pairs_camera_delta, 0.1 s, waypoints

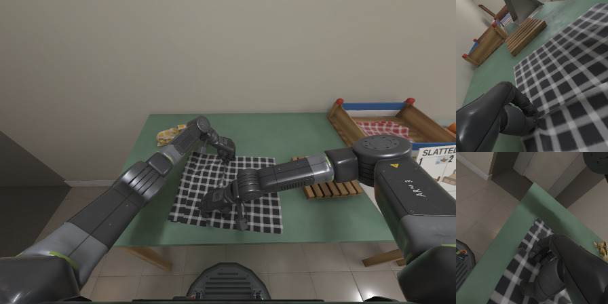R -45 227 606, 0 67 74, -100 -5 5, 44, tips 15 17 124, 21 77 125, 4 77 125, -12 77 121, -28 78 109. L -5 40 779, 2 66 75, -100 2 2, 0, tips 13 -39 125, 21 -48 125, 6 -48 126, -13 -47 122, -28 -49 110. Base. Head 0 48. Camera 622, 0 -67 -74

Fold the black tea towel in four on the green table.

R: position x=+0 y=+3 z=+3 rotation rx=+0.0 ry=-0.3 rz=+0.4 grip=+1 thumb thumb_x=+0 thumb_y=+1 thumb_z=+0 index index_x=+0 index_y=+0 index_z=+0 middle middle_x=+0 middle_y=+0 middle_z=+0 ring ring_x=+0 ring_y=+0 ring_z=+0 little little_x=+0 little_y=+0 little_z=+0 | L: position x=-1 y=+3 z=+2 rotation rx=-0.2 ry=-0.1 rz=+0.0 thumb thumb_x=+7 thumb_y=-38 thumb_z=-21 index index_x=-3 index_y=+20 index_z=-10 middle middle_x=-2 middle_y=+12 middle_z=-6 ring ring_x=+0 ring_y=-1 ring_z=+0 little little_x=+0 little_y=-1 little_z=+0 | base forward=+0 left=+0 turn_left=+0.0 | head pan=+0.1 tilt=-0.1
